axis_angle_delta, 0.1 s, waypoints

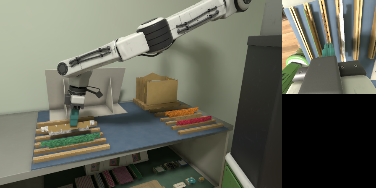R 257 610 89, -8 16 -98, 90 44 0, 2. Base. Camera -505 316 427, 96 2 -26, 3 -100 3

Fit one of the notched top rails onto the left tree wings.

position: 1.7 -2.4 6.2; rotation: -0.52 -0.26 0.81 0.7; gripper: 0.0
base: 0.0 0.0 0.0
